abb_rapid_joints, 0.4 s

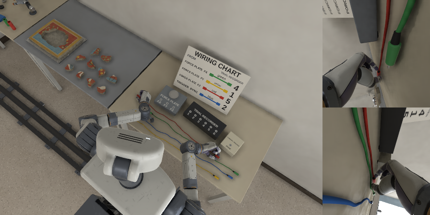R joints 7 8 -39 88 -54 -87 25, 483 -221 792, -1 -82 -57, 100 -5 5, 10, tips 14 29 125, 16 64 126, 6 44 75, -10 40 66, -21 39 59. L joints 10 37 -40 92 -32 -74 33, 509 406 791, 6 82 -57, -100 3 -5, 9, tips 14 -29 124, 15 -64 125, 6 -44 74, -10 -40 66, -21 -39 59. Torso joints 771. Base. Camera 12 -135 2087, 36 26 -90, 61 -79 2
T_ROB_R: MoveAbsJ [7.0,7.8,-38.8,88.0,-54.3,-86.9,25.1], vmax, fine, tool0;
T_ROB_R: g_MoveTo 9.8;
T_ROB_R: Set_thumb [13.6,29.1,124.6];
T_ROB_R: Set_index [15.5,63.8,125.8];
T_ROB_R: Set_middle [6.0,43.9,74.7];
T_ROB_R: Set_ring [-10.0,40.0,66.4];
T_ROB_R: Set_little [-21.0,39.4,59.2];
T_ROB_L: MoveAbsJ [9.5,37.1,-40.3,92.2,-32.0,-73.7,32.5], vmax, fine, tool0;
T_ROB_L: g_MoveTo 9.5;
T_ROB_L: Set_thumb [13.7,-29.4,124.5];
T_ROB_L: Set_index [15.2,-63.9,125.4];
T_ROB_L: Set_middle [5.9,-43.8,74.5];
T_ROB_L: Set_ring [-9.7,-40.2,66.2];
T_ROB_L: Set_little [-21.1,-39.1,59.2];
Set_torso [771.2];
Set_base [0.0,0.0,0.0];

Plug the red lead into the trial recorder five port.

T_ROB_R: MoveAbsJ [7.1,7.8,-38.7,87.7,-54.1,-86.6,25.3], vmax, fine, tool0;
T_ROB_R: g_MoveTo 1.2;
T_ROB_R: Set_thumb [15.7,35.2,124.6];
T_ROB_R: Set_index [16.0,57.8,125.8];
T_ROB_R: Set_middle [6.0,43.8,74.8];
T_ROB_R: Set_ring [-9.8,40.1,66.8];
T_ROB_R: Set_little [-21.5,39.6,58.9];
T_ROB_L: MoveAbsJ [9.5,37.0,-40.4,91.9,-32.0,-73.5,32.7], vmax, fine, tool0;
T_ROB_L: g_MoveTo 2.6;
T_ROB_L: Set_thumb [15.4,-34.5,124.4];
T_ROB_L: Set_index [15.2,-58.9,125.4];
T_ROB_L: Set_middle [5.8,-43.7,74.2];
T_ROB_L: Set_ring [-9.7,-40.3,65.6];
T_ROB_L: Set_little [-21.0,-39.1,59.1];
